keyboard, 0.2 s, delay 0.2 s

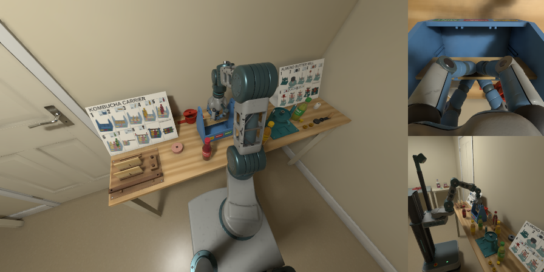R 73 592 596, -1 100 2, -92 -1 40, 7, tips 0 -11 156, 12 0 156, 0 14 157, -14 0 157. Base. Camera 733, 0 80 60, 100 0 0

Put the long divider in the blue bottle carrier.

> d1 f6 x7 index 1 0 0
